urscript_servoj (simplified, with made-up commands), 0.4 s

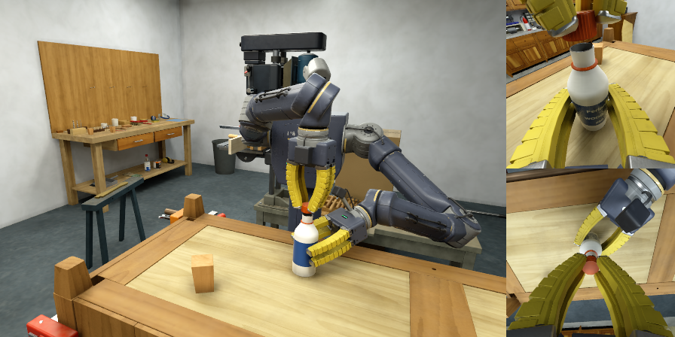R joints 108 -16 -99 29 -112 123 -161, 698 130 1227, 0 0 -100, 28 96 0, 14. L joints 51 43 -46 109 -132 47 -6, 702 126 1117, 65 -69 -31, -73 -69 0, 51. Camera 1377 244 1502, -90 -33 -27, -35 94 2
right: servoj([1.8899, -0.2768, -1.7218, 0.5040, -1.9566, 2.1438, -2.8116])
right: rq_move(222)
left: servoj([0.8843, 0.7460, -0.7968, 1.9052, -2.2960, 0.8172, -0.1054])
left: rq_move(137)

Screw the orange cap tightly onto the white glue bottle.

right: servoj([1.8865, -0.2772, -1.7201, 0.5031, -1.9561, 2.1391, -2.8098])
right: rq_move(248)
left: servoj([0.8835, 0.7453, -0.7965, 1.9051, -2.2967, 0.8158, -0.1047])
left: rq_move(162)
